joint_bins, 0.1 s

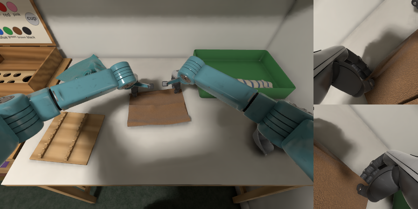R joints 68 16 -67 69 31 -64 48, 652 -87 16, 0 0 -100, 100 9 0, 10, tips 16 37 121, 21 60 124, 4 64 124. L joints 73 20 -78 77 31 -69 68, 629 98 15, 0 0 -100, -100 -8 0, 9, tips 16 -38 121, 21 -60 124, 4 -64 124. Torso joints 252. Base. Head 0 52. Camera 166 0 520, 62 0 -78, 0 -100 0

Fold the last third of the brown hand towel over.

128 128 128 128 128 128 128 0 128 129 128 128 128 128 128 128 128 128 128 128 128 128 128 128 0 128 128 128 128 130 128 128 129 128 128 128 128 128 128 128
